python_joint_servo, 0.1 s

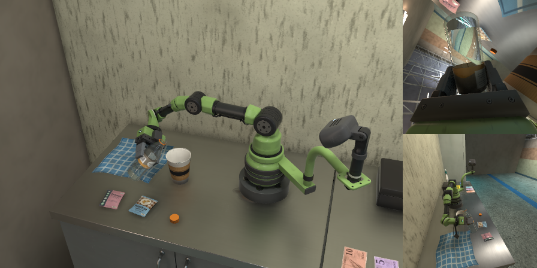R joints 52 83 43 23 111 -33, 354 -208 984, 48 78 -41, -74 10 -67, 56. Camera 649 939 1867, -33 -76 -56, -90 42 -3
arm.servo_j([0.910, 1.446, 0.743, 0.394, 1.941, -0.583])
arm.gripper.move(0.056)

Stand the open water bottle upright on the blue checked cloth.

arm.servo_j([0.912, 1.441, 0.749, 0.416, 1.917, -0.554])
arm.gripper.move(0.052)
